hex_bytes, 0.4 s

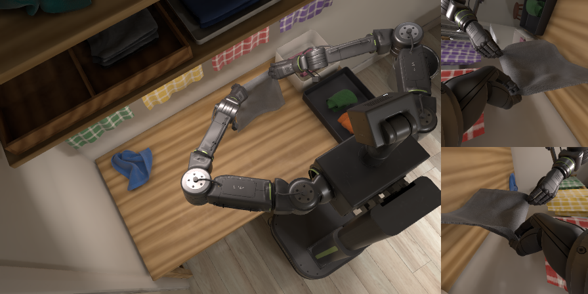R 106 1211 789, -29 77 57, -89 0 -45, 0, tips 14 40 100, 13 54 106, 3 50 106, -11 44 102, -23 46 92. L -61 1211 689, -37 77 52, -82 0 -57, 3, tips 14 -35 103, 17 -50 105, 4 -51 106, -10 -45 103, -23 -45 92. Base. Camera 2288, -9 93 36, 100 10 0

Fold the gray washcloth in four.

9AB7F08177FF7B97FCFFF8008008008008008008008008008008008008008008009AB81C81B7FE7B1803FFF800800800800800800800800800800800800800800800800800800
